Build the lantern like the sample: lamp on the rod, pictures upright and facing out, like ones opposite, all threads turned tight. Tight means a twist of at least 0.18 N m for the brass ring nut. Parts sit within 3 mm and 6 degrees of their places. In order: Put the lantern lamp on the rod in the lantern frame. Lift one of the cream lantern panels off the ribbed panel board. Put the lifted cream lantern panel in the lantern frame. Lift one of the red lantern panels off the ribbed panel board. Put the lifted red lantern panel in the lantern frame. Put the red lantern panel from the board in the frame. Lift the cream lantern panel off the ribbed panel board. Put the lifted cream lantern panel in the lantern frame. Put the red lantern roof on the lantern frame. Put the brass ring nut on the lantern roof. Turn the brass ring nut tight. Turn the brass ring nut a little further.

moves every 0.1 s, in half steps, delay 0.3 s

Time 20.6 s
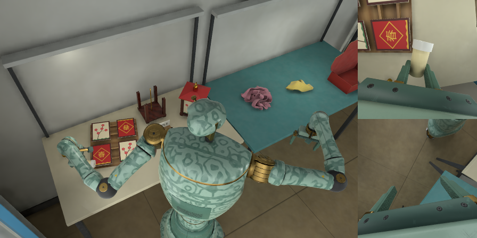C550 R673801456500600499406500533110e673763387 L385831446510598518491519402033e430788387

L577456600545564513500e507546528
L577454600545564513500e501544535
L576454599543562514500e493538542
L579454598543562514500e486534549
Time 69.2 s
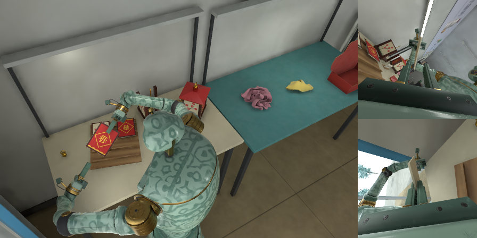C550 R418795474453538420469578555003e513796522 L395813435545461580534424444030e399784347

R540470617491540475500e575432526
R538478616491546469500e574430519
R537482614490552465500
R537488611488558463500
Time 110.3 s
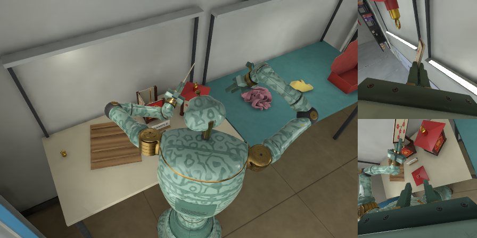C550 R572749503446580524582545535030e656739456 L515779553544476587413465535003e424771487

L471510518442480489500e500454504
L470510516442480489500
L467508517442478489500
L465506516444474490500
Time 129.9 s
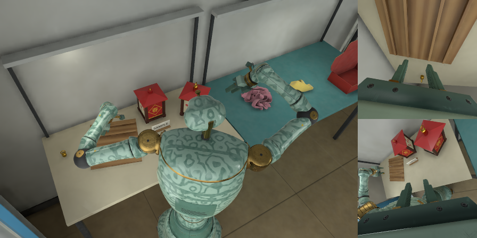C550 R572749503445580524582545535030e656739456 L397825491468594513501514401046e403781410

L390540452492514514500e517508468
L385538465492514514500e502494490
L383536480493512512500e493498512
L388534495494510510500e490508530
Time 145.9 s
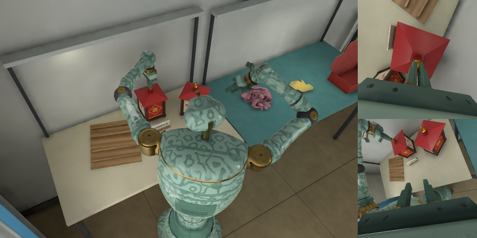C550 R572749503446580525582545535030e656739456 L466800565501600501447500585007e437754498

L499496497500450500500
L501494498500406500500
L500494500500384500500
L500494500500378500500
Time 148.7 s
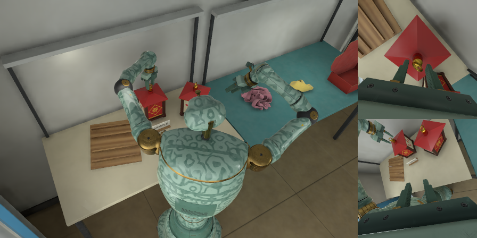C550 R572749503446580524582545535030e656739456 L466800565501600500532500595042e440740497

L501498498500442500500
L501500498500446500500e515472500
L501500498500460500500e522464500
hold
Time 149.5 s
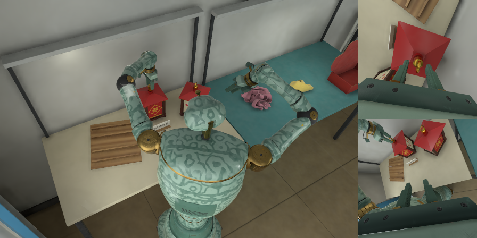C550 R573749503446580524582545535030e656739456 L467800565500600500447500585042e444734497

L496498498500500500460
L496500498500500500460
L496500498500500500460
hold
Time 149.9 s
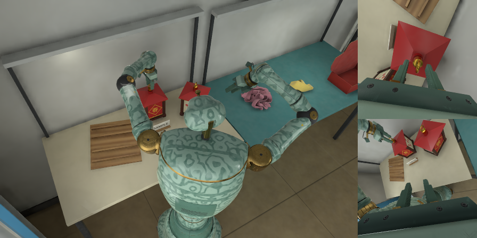C550 R572749503446580524582545535030e656739456 L466800565500600500447500585042e444734497

hold
L500500500500532500500e488518497
L498502499500580500500e478540502
L498504499500612500500
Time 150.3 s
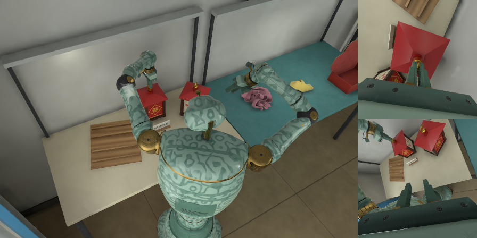C550 R573749503446580524582545535030e656739456 L466800565500600500447500585005e443734497

L498506499500620500500
L499506497498622499500
L499506497498622499500
L499508497498624499500
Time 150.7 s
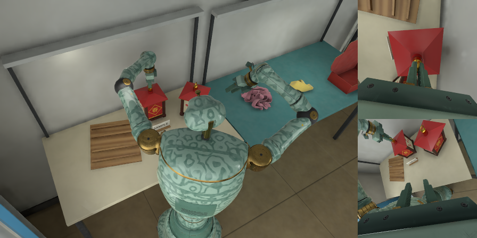C550 R572749503446580524582545535030e656739456 L466800565500600500493500600005e440739497

L499508497498624499500
L499508497498622499500e496520500
L499508497497624501500e499516502
L499508497497624501500
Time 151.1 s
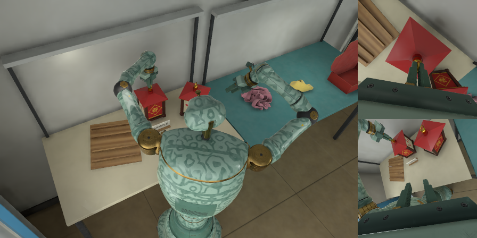C550 R573749503446580524582545535030e656739456 L466800565500600501573499568005e438744498

L497508497497622501500
L497508497497624501500
L497508497497624501500
L497508497497622501500
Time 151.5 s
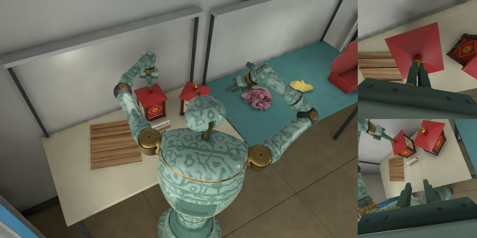C550 R573749503446580525582545535030e656739456 L466800565501600501599500485005e438748498

L497508497497624501500
L496508498497624501500
L496508498499624502500
L496508498499624502500e502516501
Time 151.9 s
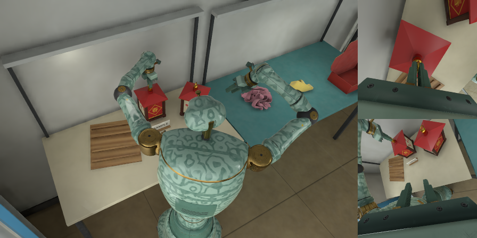C550 R573749503446580525582545535030e656739456 L466800565501600501551500414005e437753498

L496508498499622502500
L496508498499622502500
L496508498499622502500
L498508499499624502500
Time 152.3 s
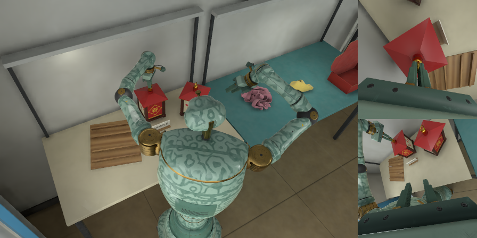C550 R573749503446580524582545535030e656739456 L466800565501600500463501407005e438757499

L498508499499624502500e504516502
L498508499500624500500e500512500
L498508499500624500500e502520501
L498508499500624500500
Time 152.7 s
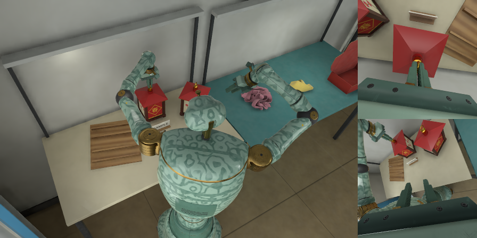C550 R573749503446580524582545535030e656739456 L466800565501600500405501470005e439761499

L500508500498622499500
L500508500498592499500
L500508500500546500500
hold
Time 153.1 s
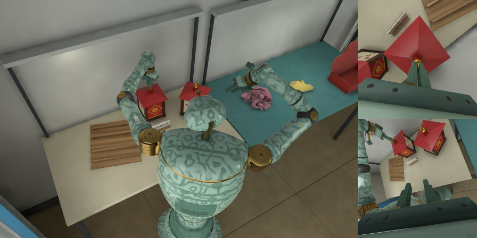C550 R573749503446580525582545535030e656739456 L466800565500600500424500565005e440765500

hold
L500508500500500500537
hold
hold
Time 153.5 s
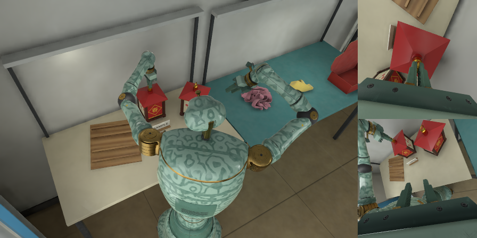C550 R573749503446580525582545535030e656739456 L466800565501600500447500585005e440766500

hold
hold
L501498498500468500500
L501496498500420500500
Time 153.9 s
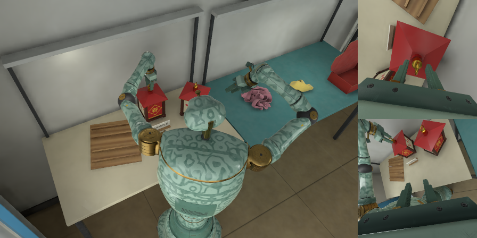C550 R572749503446580524582545535030e656739456 L466802565500600500447500585042e440766500

L498494499500388500500
L499494497500378500500
L501496498500378500500
L500498500501378503500
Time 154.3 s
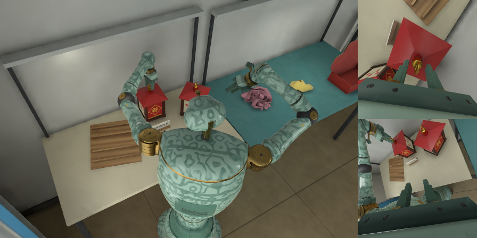C550 R573749503446580524582545535030e656739456 L466801565500600500420500560042e439764499

L500498500502378501500
L501498498500380500500
L501498498500378500500
L500498500500378500500
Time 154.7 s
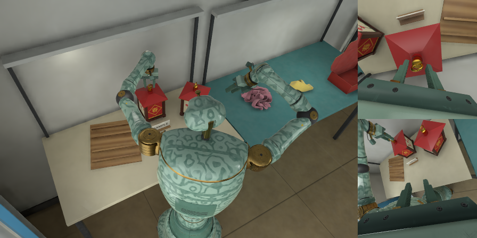C550 R573749503446580524582545535030e656739456 L466801565500600500403500474042e438760499

L501500498502380501500
L501498498502380501500
L501498498500378500500
L498498499500378500500
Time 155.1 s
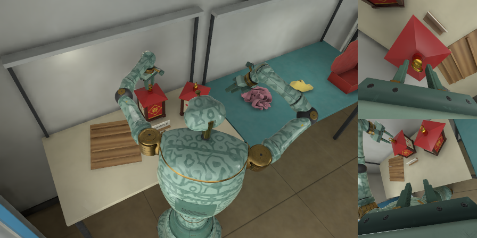C550 R573749503446580524582545535030e656739456 L466801565500600500450500413042e438757499

L500500500500378500500
L500500500500378500500
L501498498500378500500
L501498498500378500500e502472496
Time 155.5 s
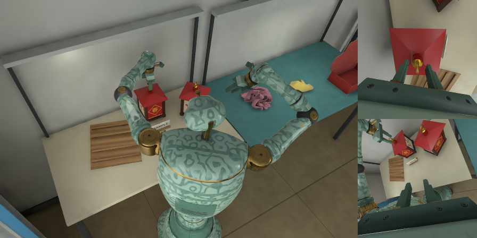C550 R572749503446580524582545535030e656739456 L466801565500600500536500407042e438753498

L501498498502378501500
L500498500502380501500
L501500498500380500500
L498498499500378500500
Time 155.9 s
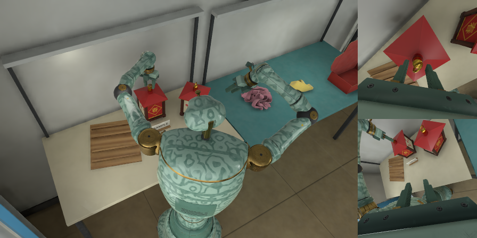C550 R572749503446580524582545535030e656739456 L466801565500600500596500471042e438749498

L498498499500376500500
L500498500502376501500
L501498498502380501500
L501498498500380500500e510474498
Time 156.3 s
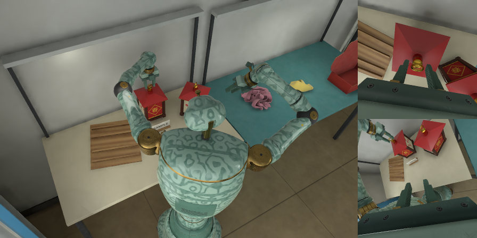C550 R573749503446580524582545535030e656739456 L466801565500600500576500565042e439744498

L501498498501394498500
L500498500502416501500
L500498500500434500500
L501500498500440500500e512478498
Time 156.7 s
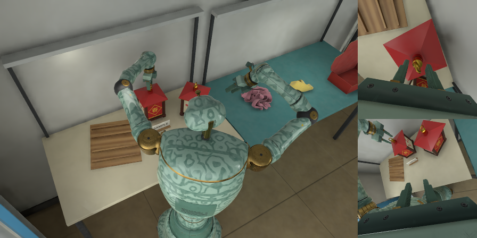C550 R572749503446580524582545535030e656739456 L466801565500600500508500600042e440740497

L501500498500456500500e517468496
L499496497500480500500
L500496500
hold
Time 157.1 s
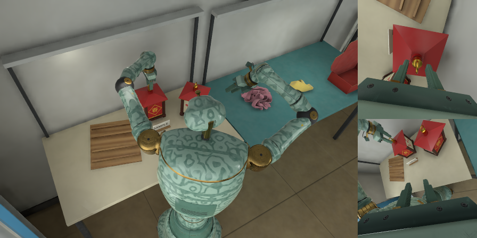C550 R572749503446580524582545535030e656739456 L466801565500600500455500589042e442736497

L498500499500500500460
L499500497500500500460
L501500498502500501463
hold
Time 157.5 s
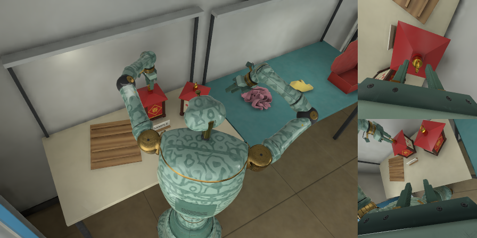C550 R572749503446580524582545535030e656739456 L466801565501600500447501585042e443734497

L500498500500502500500
L501500498500532500500e488522504
L500502500500580500500e478540502
L498504499498612499500
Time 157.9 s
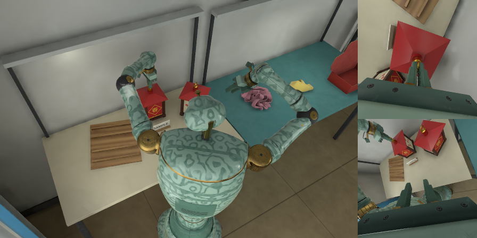C550 R572749503446580524582545535030e656739456 L466801565500600500447500585005e443734497

L498506499498622499500
L501506498498622499500
L501506498498622499500
L499506497498624499500
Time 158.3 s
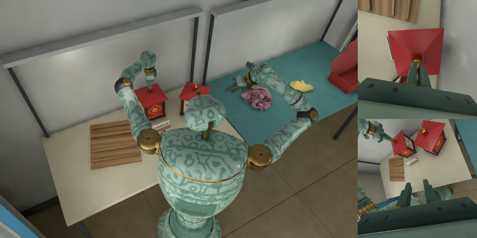C550 R572749503446580524582545535030e656739456 L466801565500600500493500600005e440739497

L499506497498624499500
L499506497498622499500
L499508497498624499500
L499508497497622501500
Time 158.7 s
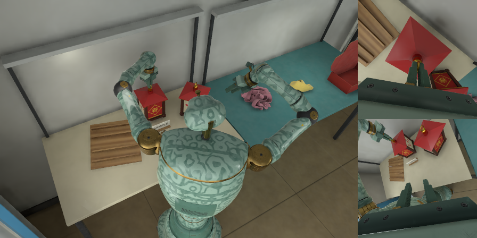C550 R573749503446580524582545535030e656739456 L466801565500600501580499560005e438746498

L499508497497624501500
L499508497497622501500e501514503
L497508497497624501500
L497508497497624501500
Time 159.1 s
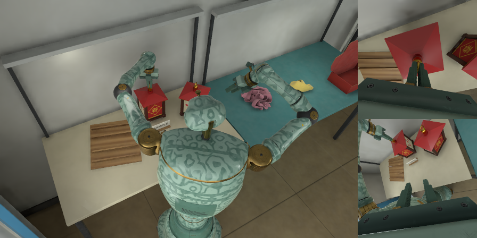C550 R573749503446580525582545535030e656739456 L466801565501600501599500485005e438749498

L497508497497624501500
L497508497497622501500
L497508497499622502500
L496508498499624502500
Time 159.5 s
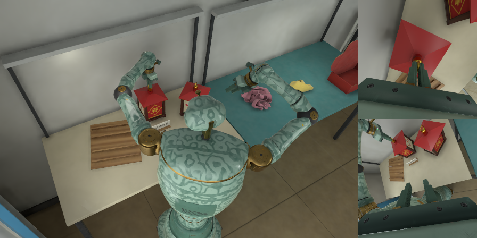C550 R573749503446580524582545535030e656739456 L466801565501600501550500413005e437753498

L496508498499624502500
L496508498499624502500
L498508499499624502500
L498508499499622502500e504516502
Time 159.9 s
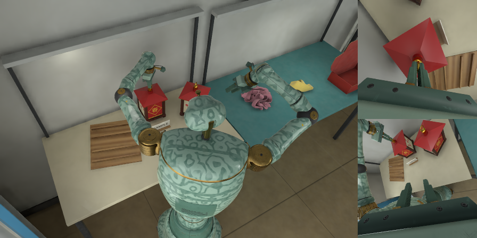C550 R573749503446580525582545535030e656739456 L466801565501600500464501407005e438757499

L498508499499622502500e502512501
L498508499500624500500e502516501
L498508499500622500500
L498508499500624500500
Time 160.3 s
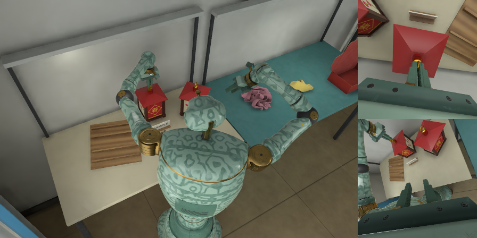C550 R573749503446580525582545535030e656739456 L466801565501600500402501481005e439761499

L498508499500624500500
L498508499500592500500
L498508499499546502500
hold
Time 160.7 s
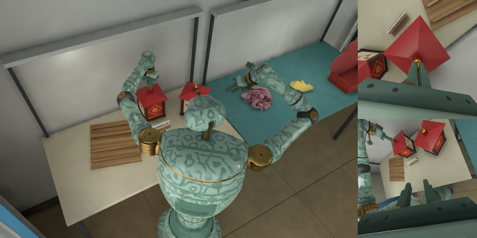C550 R573749503446580525582545535030e656739456 L466801565501600500417500556005e440764499

hold
L499508497498500499537
hold
L500506500499500502500
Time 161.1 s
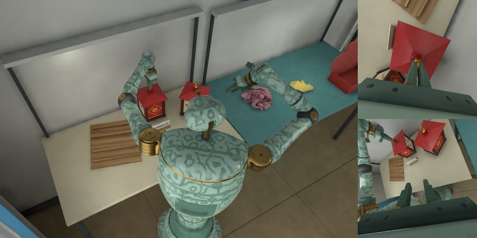C550 R573749503446580525582545535030e656739456 L466801565501600501447500585005e441766500

hold
L501498498500488500500
L501496498500446500500
L498496499502402501500
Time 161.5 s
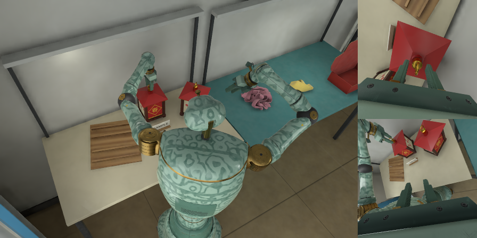C550 R572749503446580524582545535030e656739456 L465802565500600500447501585042e441767500

L498494499502382501500
L501494498502378501500
L501496498500380500500
L500498500500380500500
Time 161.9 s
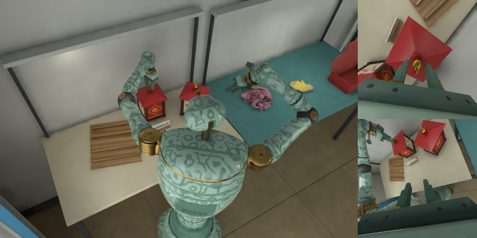C550 R572749503446580524582545535030e656739456 L466802565500600500420500560042e440765499

L500498500502378501500
L501500498502376501500
L501500498500378500500
L500498500500378500500
